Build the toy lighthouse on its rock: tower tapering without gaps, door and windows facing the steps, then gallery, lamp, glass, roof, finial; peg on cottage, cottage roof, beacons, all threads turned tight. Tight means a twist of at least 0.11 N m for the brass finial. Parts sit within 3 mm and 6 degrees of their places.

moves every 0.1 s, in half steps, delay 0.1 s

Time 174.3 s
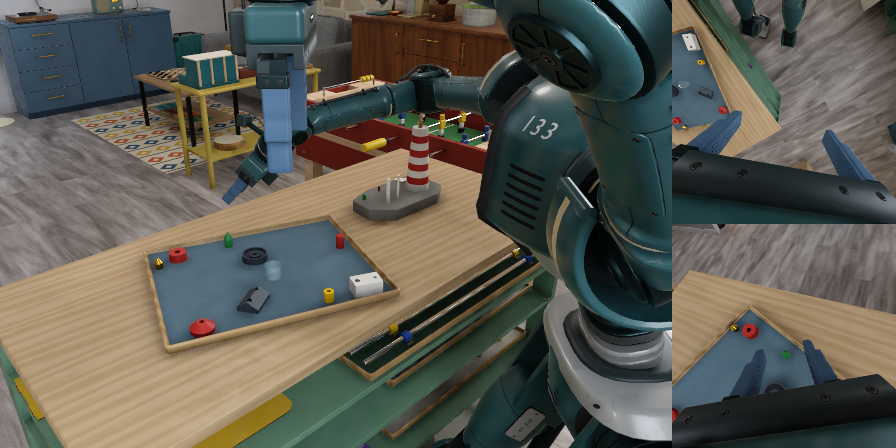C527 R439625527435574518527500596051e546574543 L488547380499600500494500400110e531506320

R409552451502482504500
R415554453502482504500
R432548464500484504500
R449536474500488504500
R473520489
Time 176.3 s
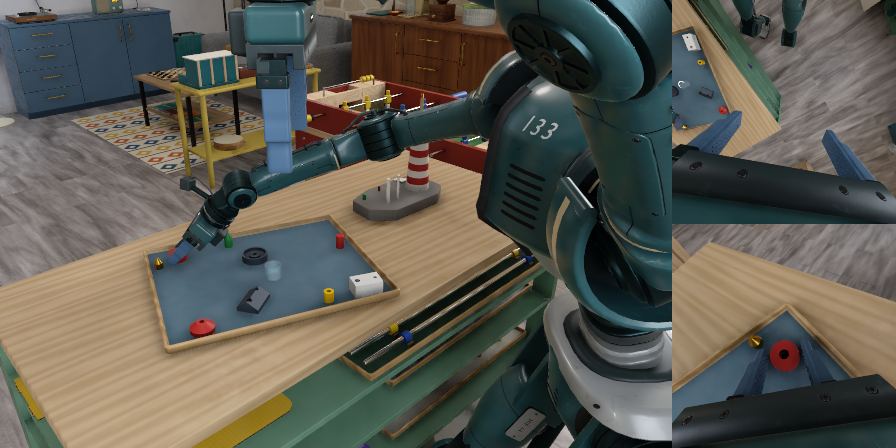C527 R411652514429571505508500600041e521589519 L488547380499600500494500400110e531506320

hold
hold
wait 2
R500468500
R500432500
R500402502500502500500
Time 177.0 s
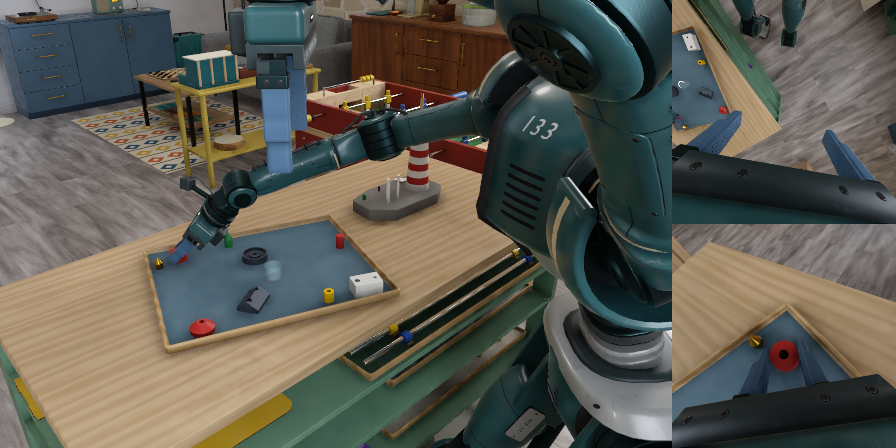C527 R411650514429571505508500600036e521589520 L488547380499600500494500400110e531506320

R505394505
R524396515500508500500
R549408528500516500500
R574430541500524500500e556464557
R589450551500528500500e566468556
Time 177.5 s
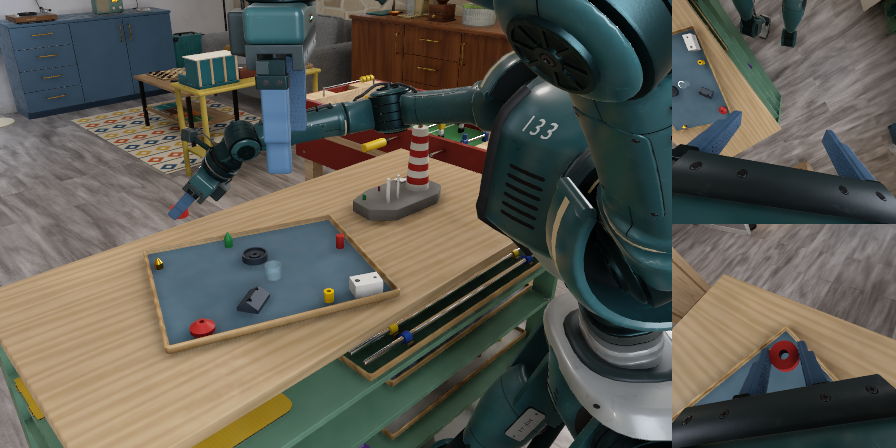C527 R416625517430570510514500599036e528578531 L488547380499600500494500400110e531506320

R596460556500530500500
R598462556500532500500
R598462554500532500500
R598464554500532498500
R600464556500532498500
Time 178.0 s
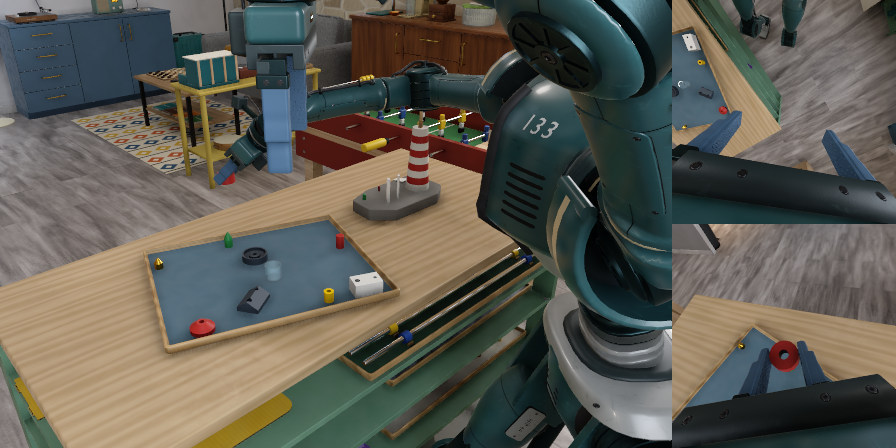C527 R440613530434570528539500592036e546571544 L488547380499600500494500400110e531506320

R600462554500532500500
R600462554500530500500
R600464554500530498500
R600464554500532498500
R600462554500532500500
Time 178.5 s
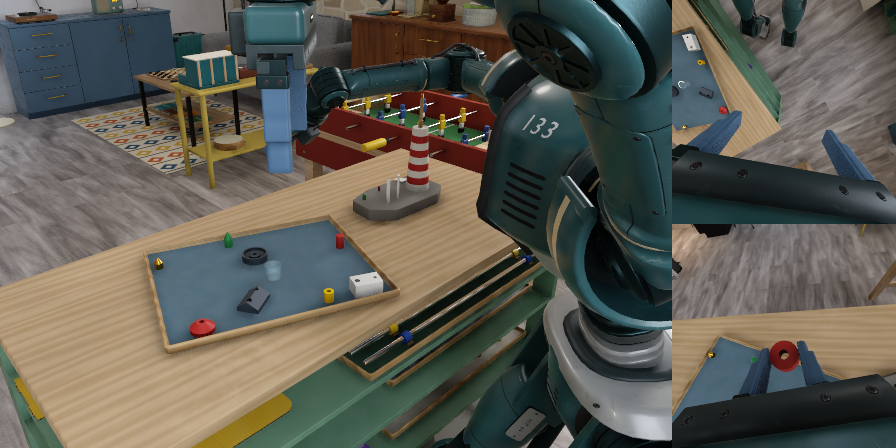C527 R466603544444570544562500578036e566564550 L488547380499600500494500400110e531506320

R600462554500532500500
R600462554500532500500
R600462552498532498500
R600462552498532498500e576488491
R600462552500532500500e574492485
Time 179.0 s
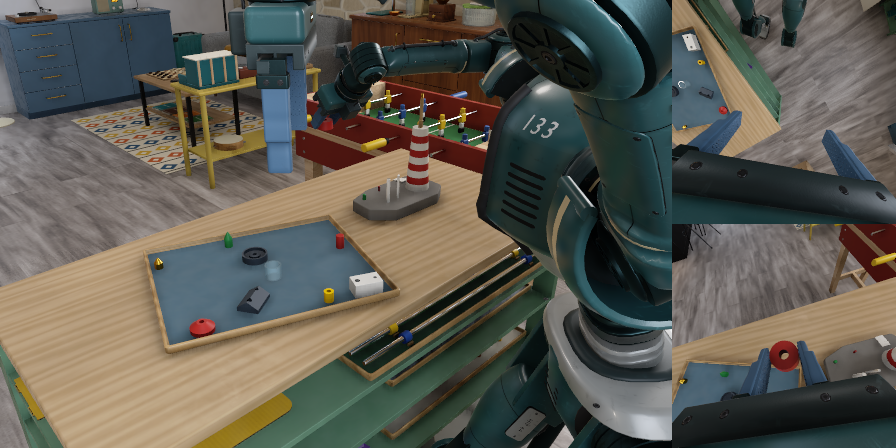C527 R492593558459570558582500558036e587557550 L488547380499600500494500400110e531506320

R600462552500532500500
R603464551500530498500
R603466551500530498500
R604474553500532500500
R606484553500532500500e567490466
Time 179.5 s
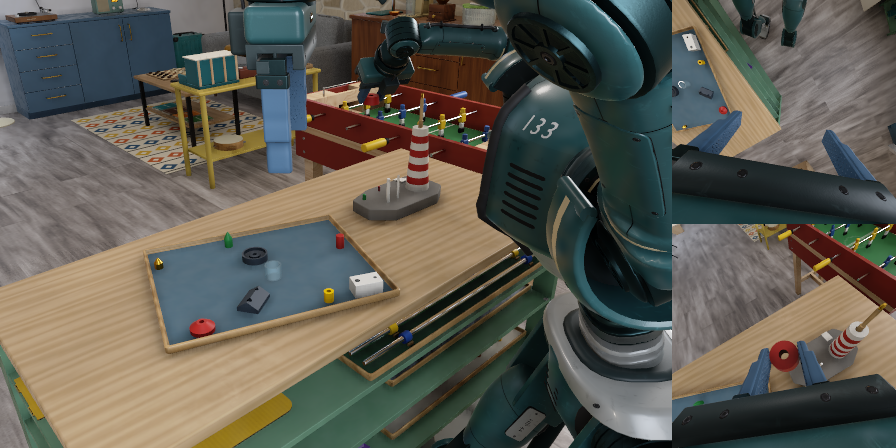C527 R519583572476571567594500533036e606553545 L488547380499600500494500400110e531506320

R606494553500532500500e561498465
R603500551500530498500
R586504543500526498500
R563504530500518500500
R534502516502510500500
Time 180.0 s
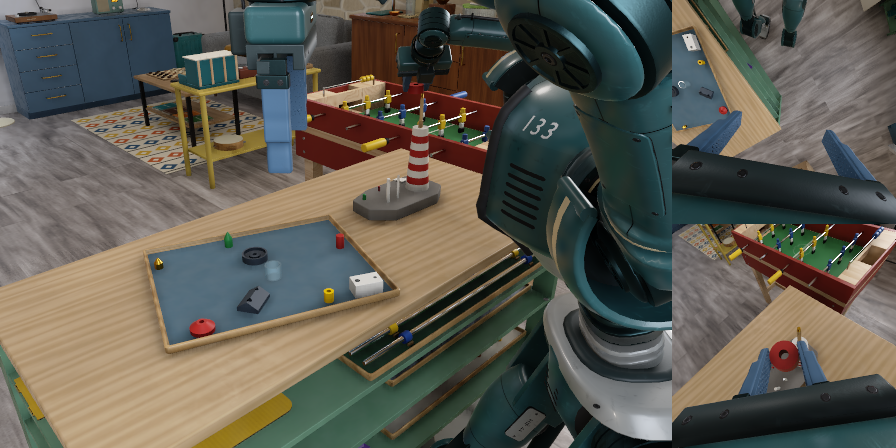C527 R545582585495571570600500507036e622552536 L488547380499600500494500400110e531506320

R513500506
hold
hold
R497500524
R497502544e487506510
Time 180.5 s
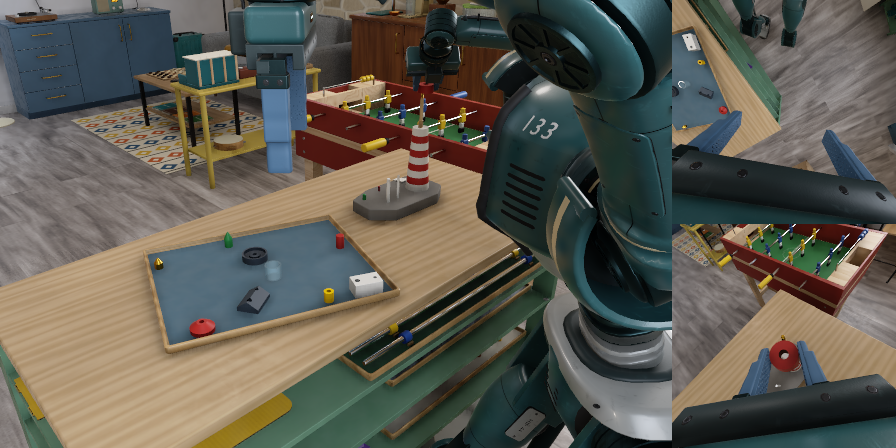C527 R550582587498570571600500502036e624551534 L488547380499600500494500400110e531506320

R496502548
R498504536
R500510518500500500500
R499522506
R500540500
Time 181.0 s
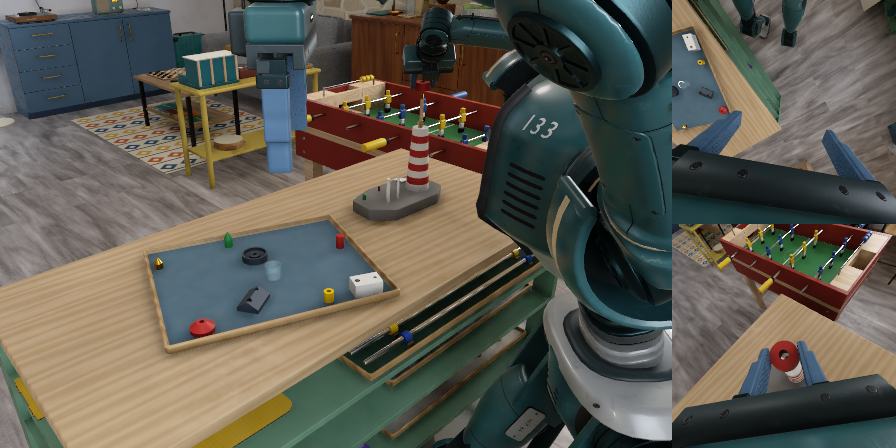C527 R549583597498571571600500502036e622552536 L488547380499600500494500400110e531506320

R500558500
R502568500e500506500
R500572498e500510502
R500560498e500510502
R500546500
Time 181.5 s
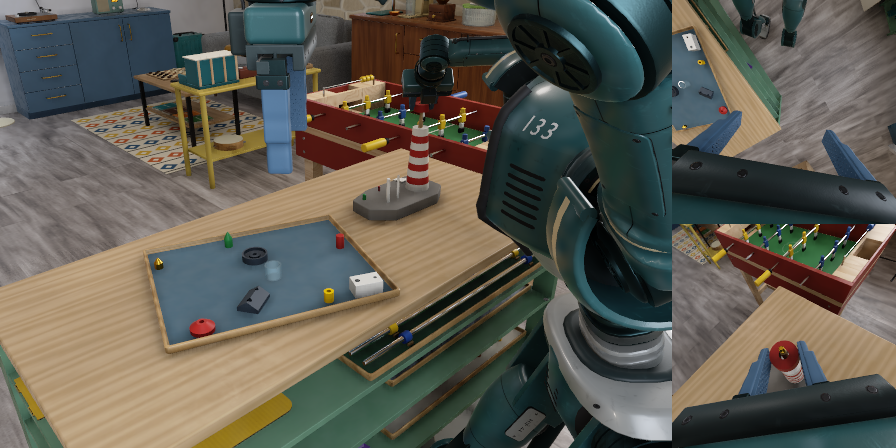C527 R549598597499571571600500502036e622553536 L488547380499600500494500400110e531506320

R500536500
R498530500
R498518500
hold
hold
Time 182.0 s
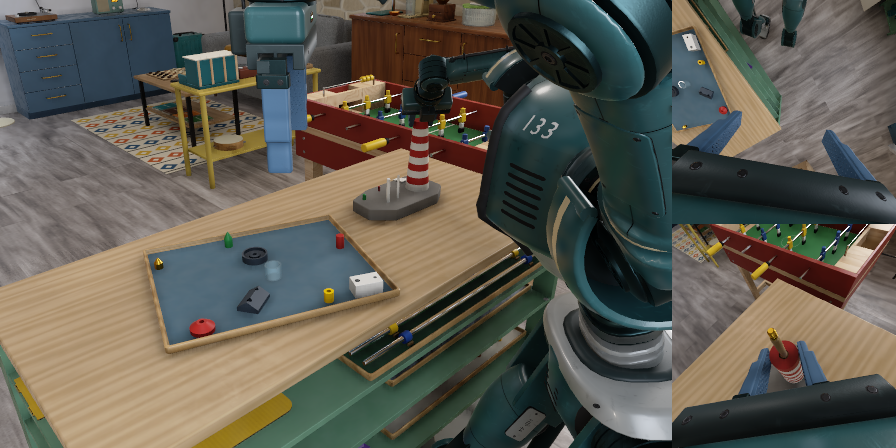C527 R549606597499570571600500502036e621553537 L488547380499600500494500400110e531506320

hold
R498504500498500500514
hold
hold
hold
R502486486
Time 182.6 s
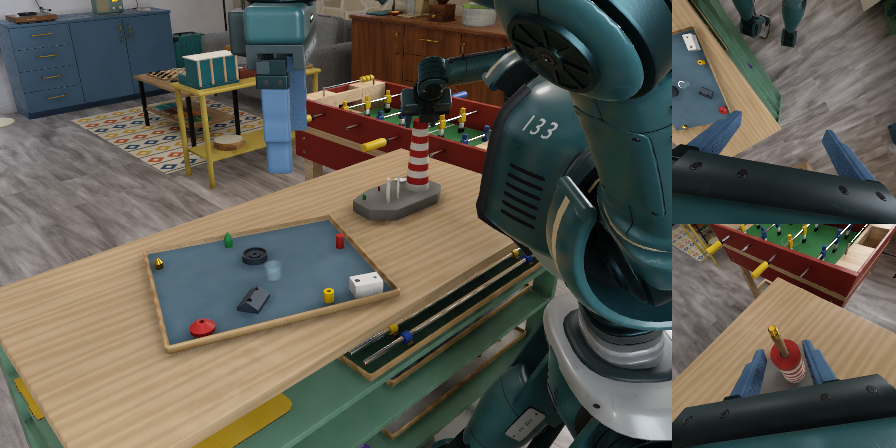C527 R549607597499571571600500502050e621553537 L488547380499600500494500400110e531506320

R502466466
R493446443e515496490
R478436429498498500500e504502498
R455444424494494499517e480506516
R430462425490492499500
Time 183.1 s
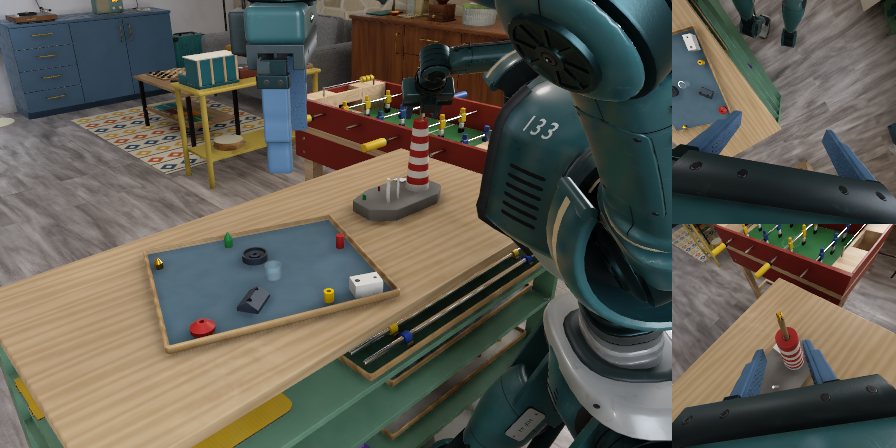C527 R547597586498571570600500503050e623553535 L488547380499600500494500400110e531506320

R414482427488490499500
R406494430486490498500
R406504430486490500500
R408516430488488501500
R410528431488488499500
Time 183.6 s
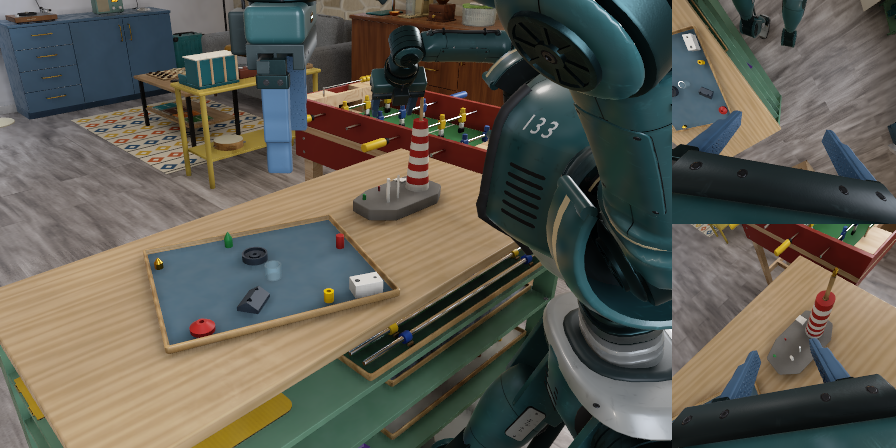C527 R526592567493578562599500511067e604555545 L488547380499600500494500400110e531506320

R411538433486488496500
R415546435486490498500
R417554438488490499500
R419558438488488499500
R421560438488488499500
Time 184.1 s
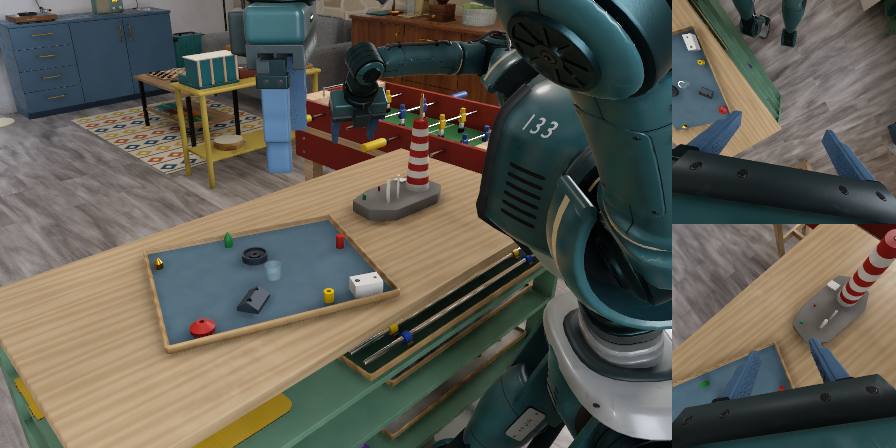C527 R504603549489585552598500521067e579559551 L488547380499600500494500400110e531506320

R421560438488490499500
R421562438488490497500
R421562438488488497500e414522480
R423562438488488497500e419524474
R423558440488490499500e421530468
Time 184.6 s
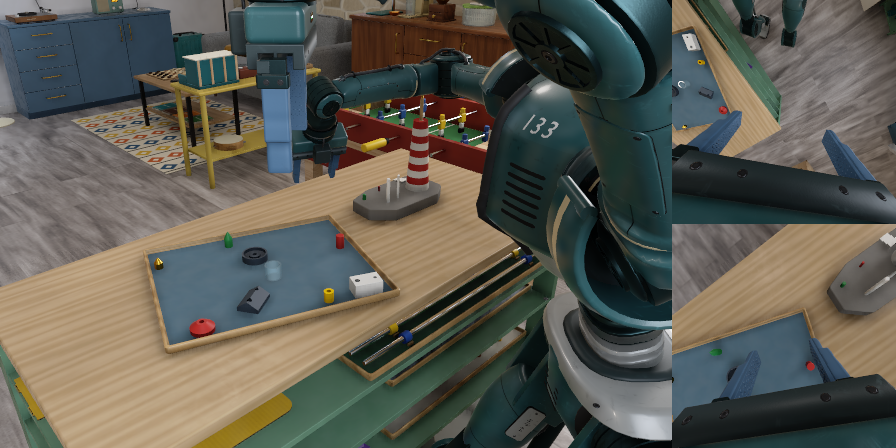C527 R483619533487590541595499531067e556567548 L488547380499600500494500400110e531506320

R423562438488490497500e422532462
R423562440488490497500
R425562441488488497500
R434558448490490497500
R447548457492492497500
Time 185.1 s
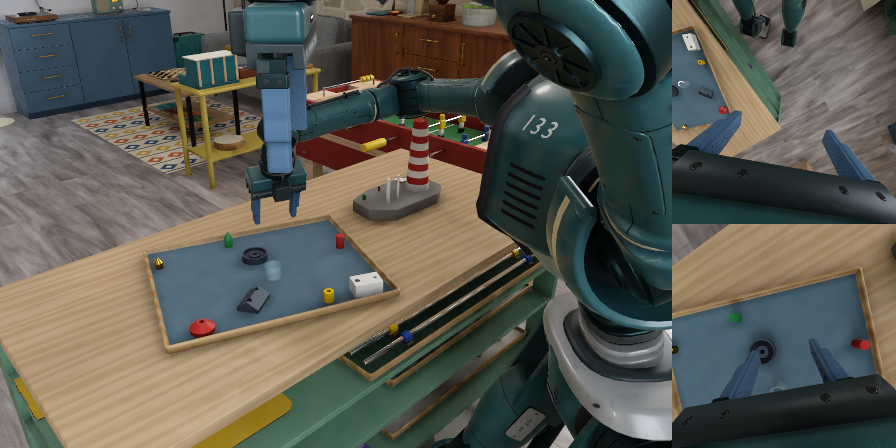C527 R463635517488594531592499539067e535575537 L488547380499600500494500400110e531506320

R465530474494494499500
R485512488
hold
R500500500
hold
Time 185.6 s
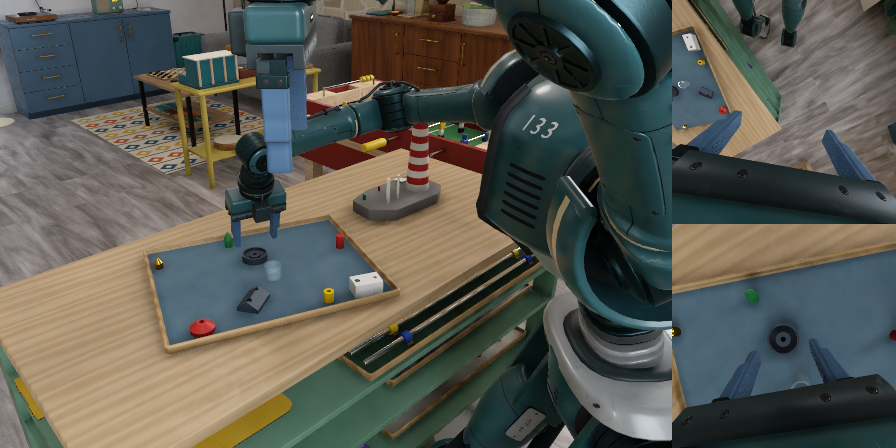C527 R455642511488596526590500543067e528578531 L488547380499600500494500400110e531506320

R495514507
R490536517
R490554519
R495556511
R500542504
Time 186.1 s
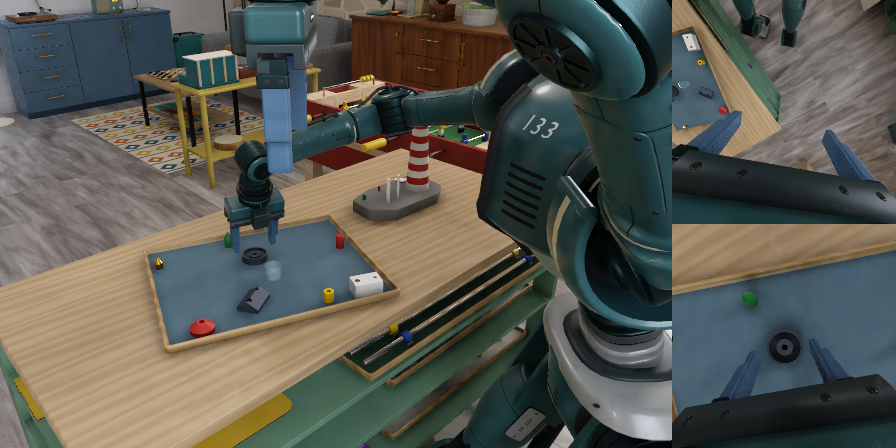C527 R453648513487596526590500543067e528581530 L488547380499600500494500400110e531506320

R500520500
hold
hold
R500498500500500500460
R500500500500500500460
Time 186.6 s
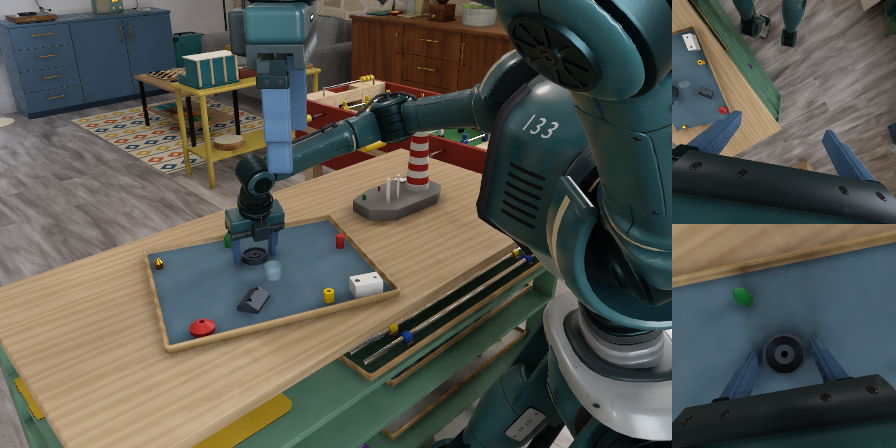C527 R453654514487596526590500543067e528583529 L488547380499600500494500400110e531506320

R500500500500500500460
R500500500500500500460
R500500500500500500490
R500500500500500500490
R500500500500500500490
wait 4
R500468500
R500434500
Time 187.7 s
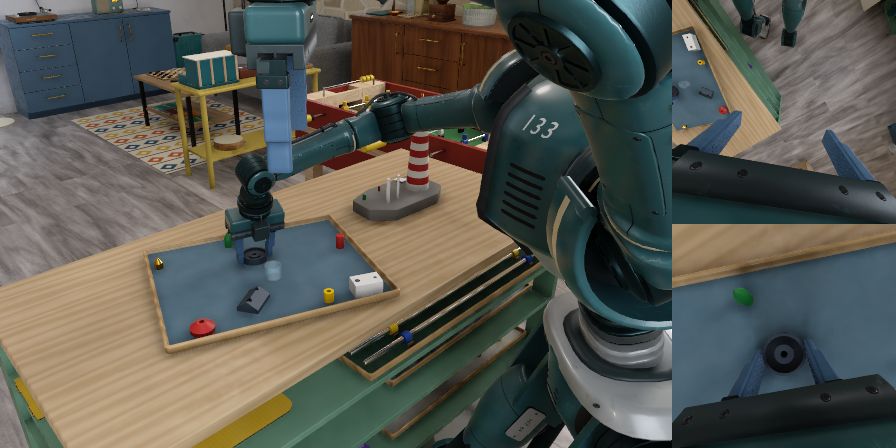C527 R453654514487596526590500543053e528583529 L488547380499600500494500400110e531506320

R500404500
R505396505
R520396517e517454526
R541406531e538452539
R563424546e561464548
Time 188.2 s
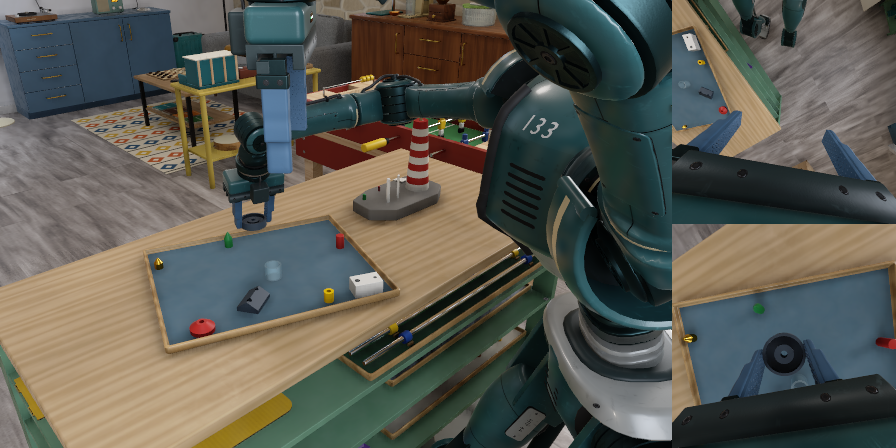C527 R455631515487596526590500543053e530574534 L488547380499600500494500400110e531506320

R578442558e577472550
R583452562
R585454563
R583452560
R585454561
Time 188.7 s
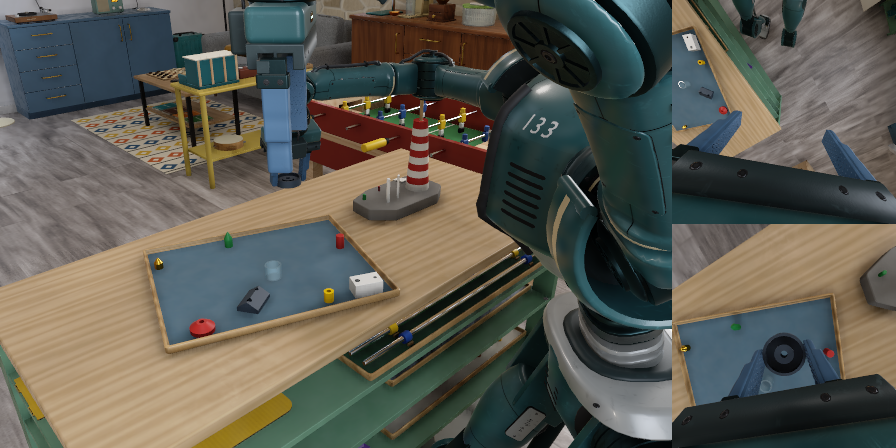C527 R474615529487596526590501543053e550566546 L488547380499600500494500400110e531506320

R585454563
R585454563
R583452562
R583452560
R583452560500502498500
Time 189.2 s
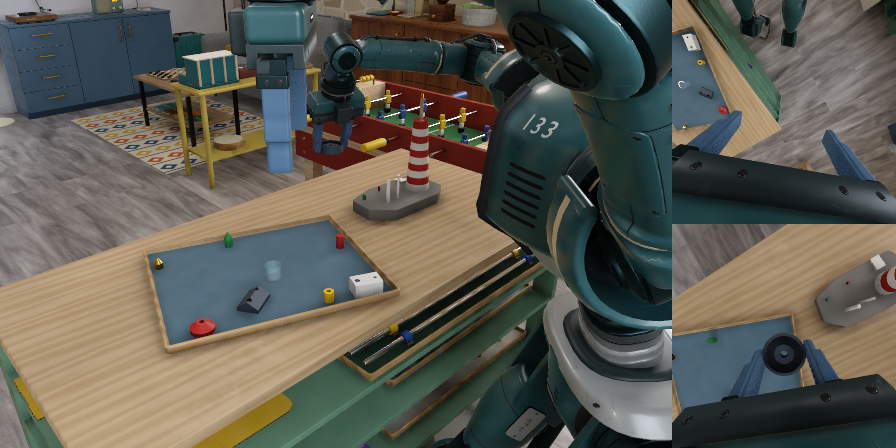C527 R496602545487596526590501543053e575560551 L488547380499600500494500400110e531506320

R583454562e586490490
R583454562e580496485
R583454562e575500483
R583454562
R585460563
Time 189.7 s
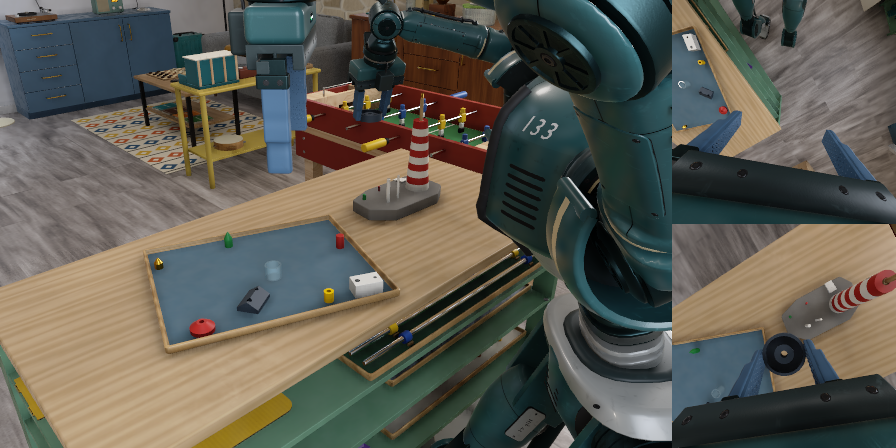C527 R518590562487596527590500543053e598557548 L488547380499600500494500400110e531506320

R587468563
R589478565
R591490567
R587500565498500500500e548506473
R572504553
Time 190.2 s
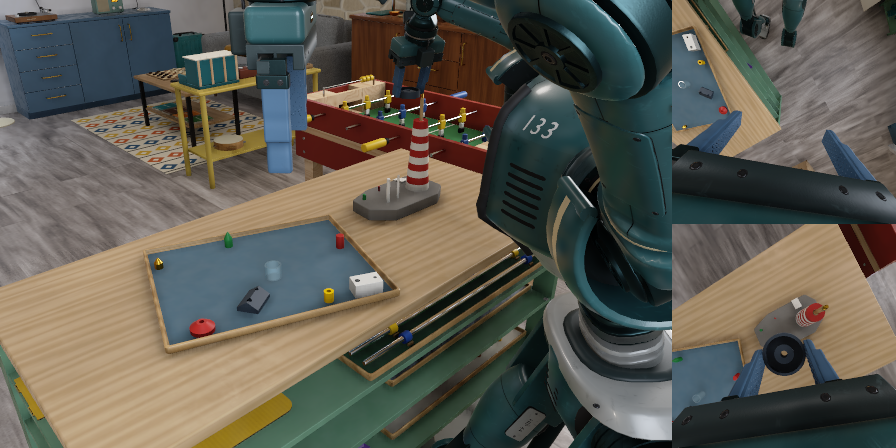C527 R541583579487596527590500543053e614557541 L488547380499600500494500400110e531506320

R554504539
R530502522
hold
hold
hold
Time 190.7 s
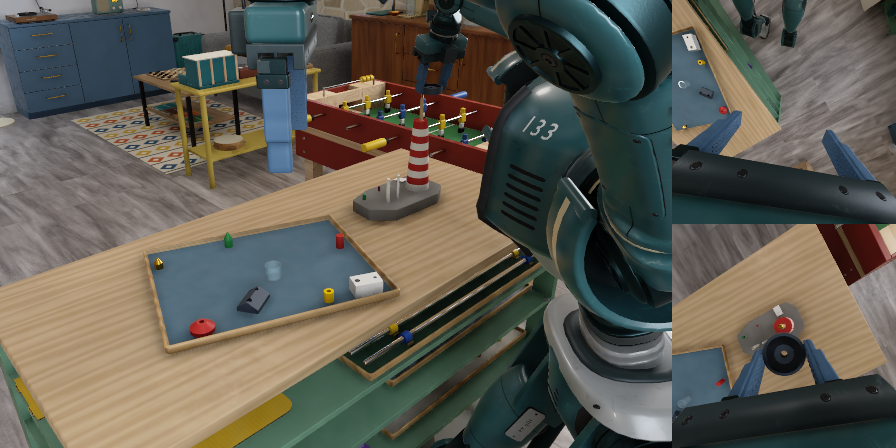C527 R553584588487596526590500543053e620558537 L488547380499600500494500400110e532506320

R500500500
R500500504
R491500521
R483502538
R481502540
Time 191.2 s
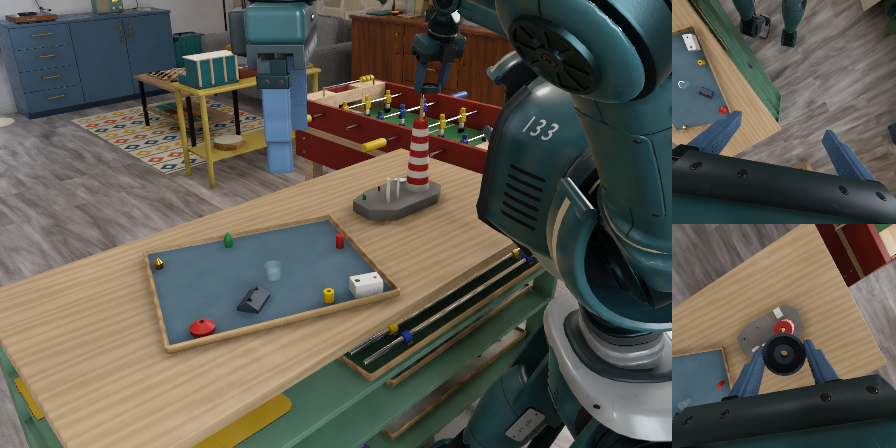C527 R552584591487596526590501543053e619557538 L488547380499600500494500400110e531506320

R486502533
R494504517
R498508504
R500512498
R500514498
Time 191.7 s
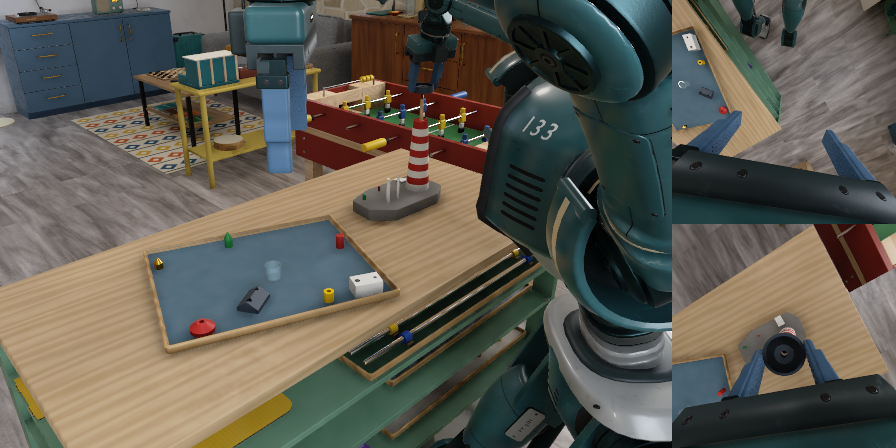C527 R549585596487596526590500543053e615557541 L488547380499600500494500400110e531506320

R500526498
R500538500
R500544500
R500546500e511514495
R500544500
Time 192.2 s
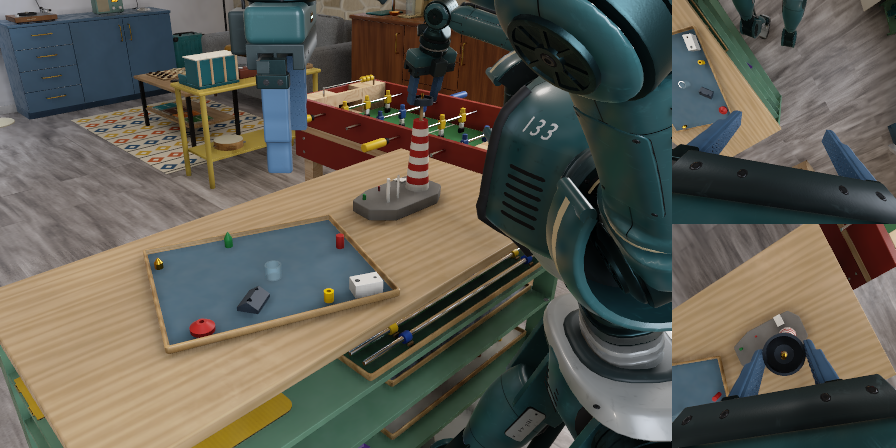C527 R549594596488596526590500543053e616557540 L488547380499600500494500400110e531506320

R500538500
R500536500
R500530500
R500518500
hold
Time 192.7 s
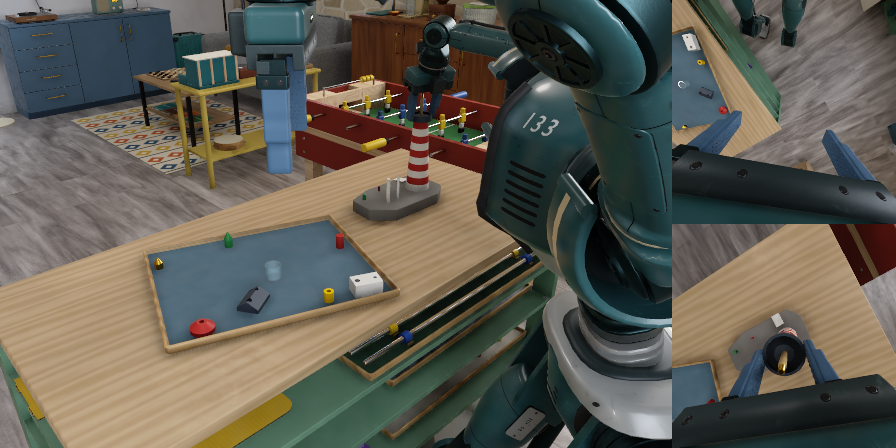C527 R549603596487596527590500543053e618559539 L488547380499600500494500400110e531505320

hold
R500504498
R500502498500500500514
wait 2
R500498500
hold
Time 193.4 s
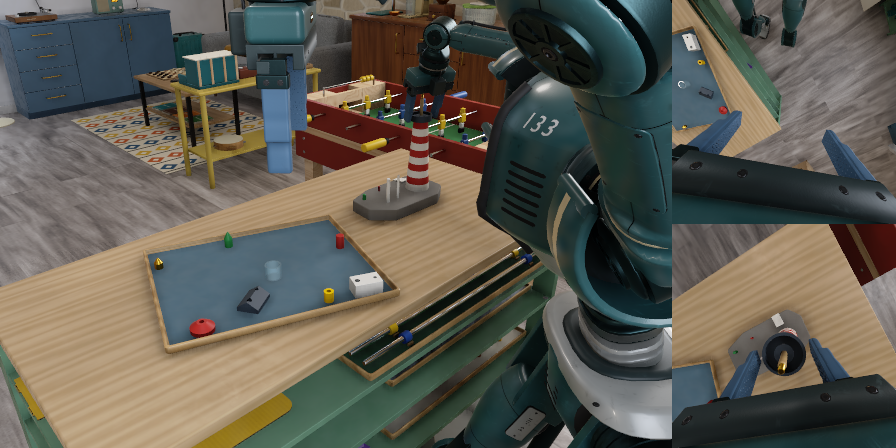C527 R549603596487595527591500542067e618559539 L488547380499600500494500400110e531505320

hold
hold
R505472493
R508440483
R508416469
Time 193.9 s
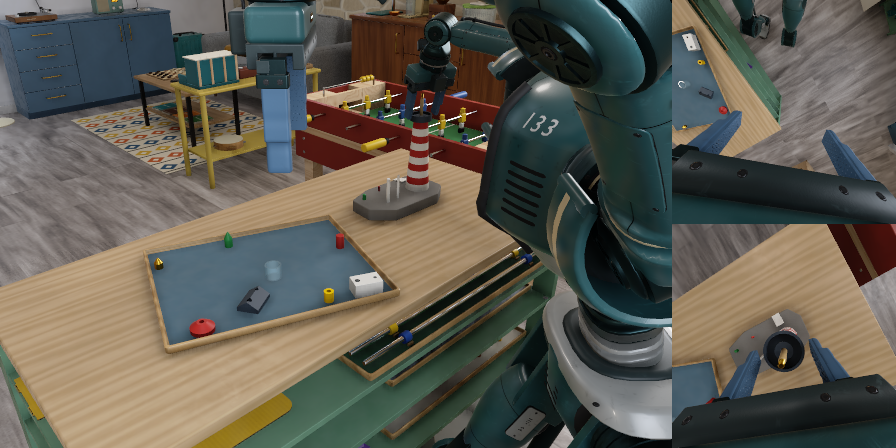C527 R550599595487595527590500543067e618559539 L488547380499600500494500400110e531505320

R503418456500502498465e504494497
R486456436500506498500
R468500418500512500500
R456528410500514500500
R454540410500514500500e491506507
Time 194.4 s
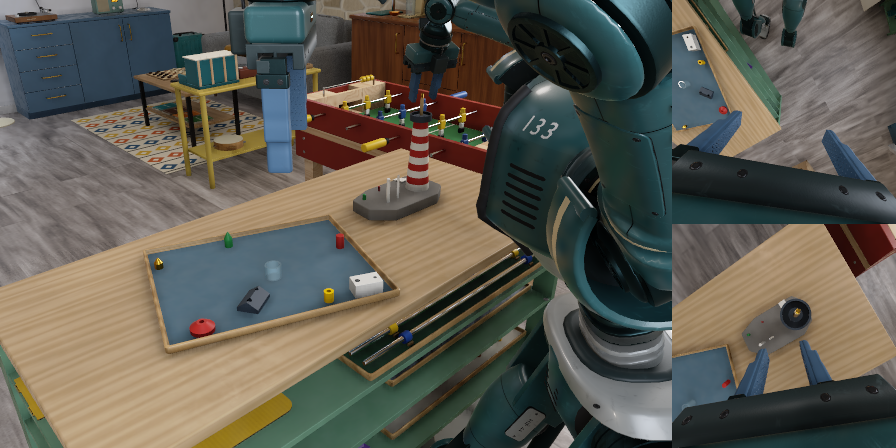C527 R546588579489595528593500537038e620557538 L488547380499600500494500400110e531506320

R454544410498514500500
R454544410498514500500
R454542410500514500500
R454542410500512500500
R454542410500512502500
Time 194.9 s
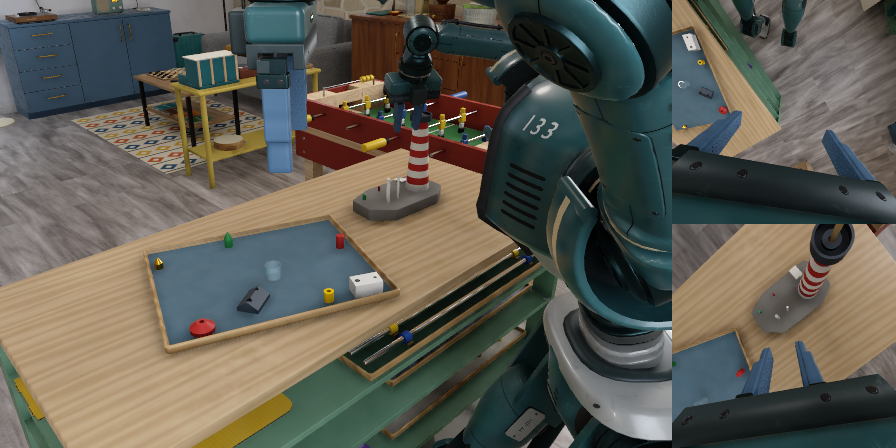C527 R534599555493595529597499525032e614557541 L488547380499600500494500400110e531506320

R454542410500514502500e432506530
R454542410500514502500e416510530
R454540412500514500500e406514531
R454540412500514500500
R454540410500514502500
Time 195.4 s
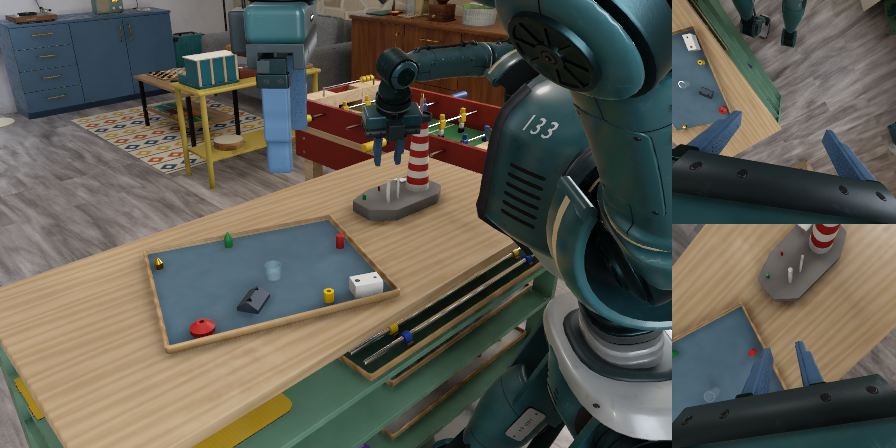C527 R523610532496595530599500514032e595558549 L488547380499600500494500400110e531506320

R454542410498514502500
R454542410498514500500
R454542410500514500500
R452542410500514502500
R454542410500514502500
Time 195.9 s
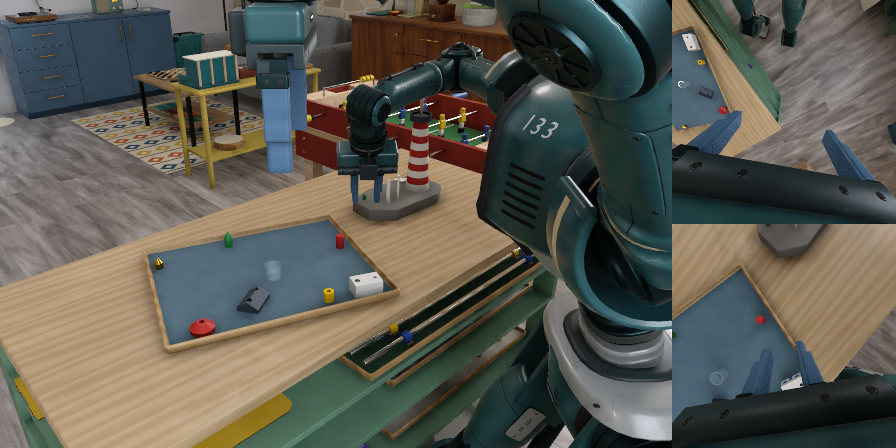C527 R511621508500595530600500501032e563564549 L488547380499600500494500400110e531506320

R454542410500514500500
R454542410500512500500
R454544412498512502500
R456548414498514502500e415534433
R459550419500514502500e426532433
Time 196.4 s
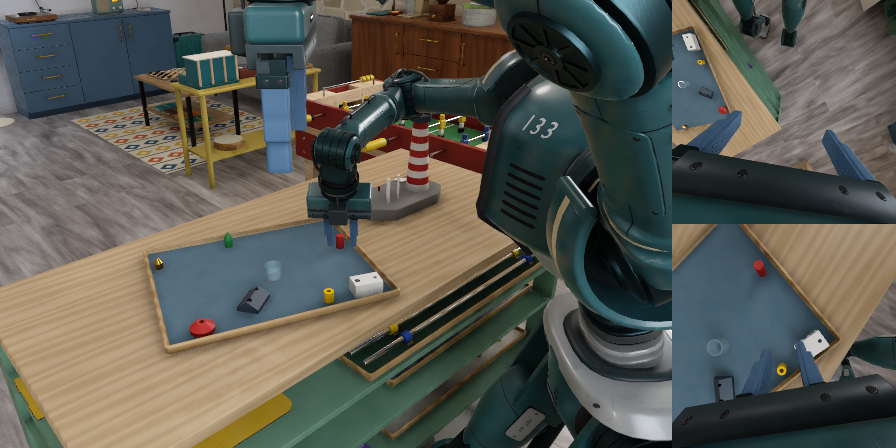C527 R499632484504596529599500489032e534574537 L488547380499600500494500400110e531506320

R466544433500510502500e443526441
R476536451498506500500
R487520474498504500500
hold
R500500500
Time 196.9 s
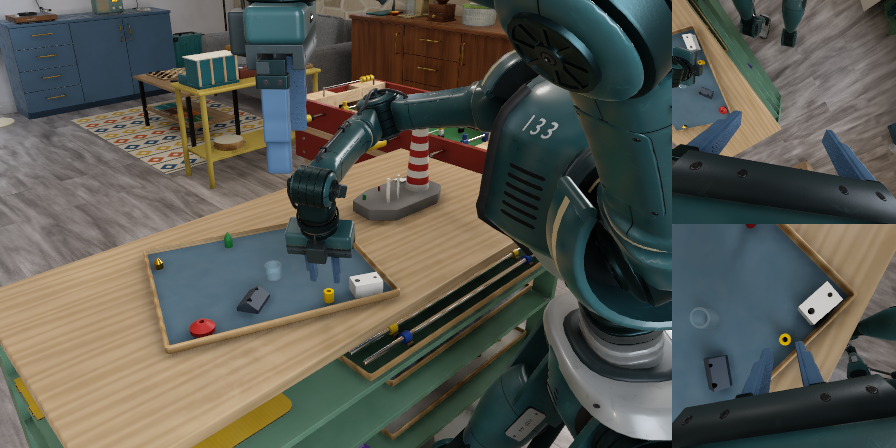C527 R493641471506596529598499481032e521580523 L488547380499600500494500400110e531506320

hold
R500504502
R505524513
R508548521
R508558517
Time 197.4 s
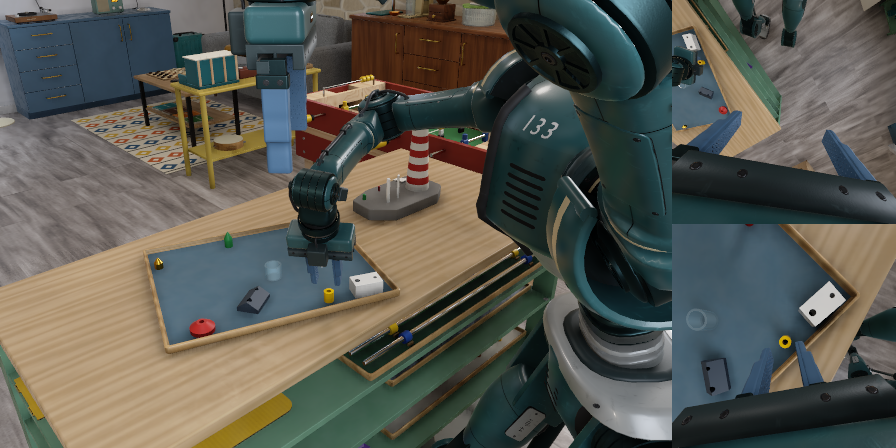C527 R493644473506596529598500482032e522581524 L488547380499600500494500400110e531506320

R503550508
R502530502
hold
hold
R500500500500500500468
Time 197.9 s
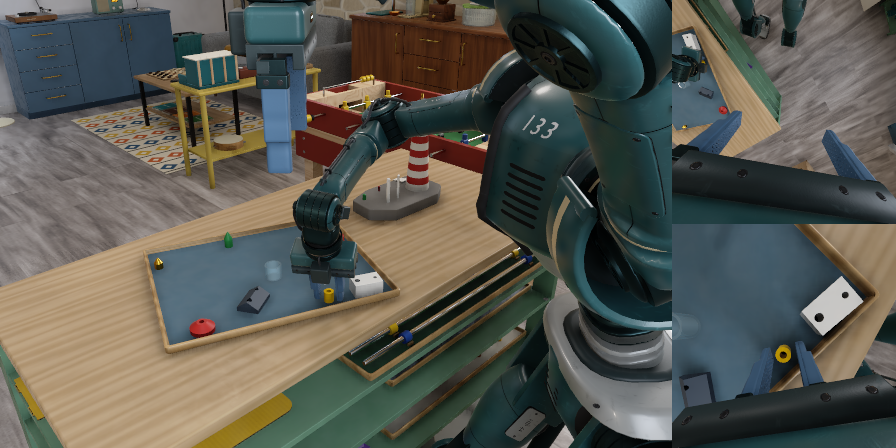C527 R494653474506596529598500481032e524585525 L488547380499600500494500400110e531506320

hold
hold
hold
hold
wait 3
R500468500
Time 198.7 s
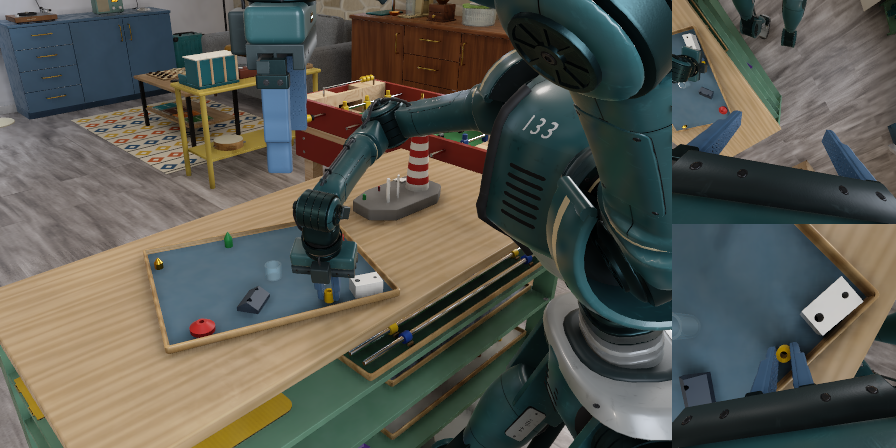C527 R494653474506596529598500481018e524585525 L488547380499600500494500400110e531506320

R500436500
R500408500
R502398504e494444513
R510398521500496500500e505424525
R519408543502494500500e525416541
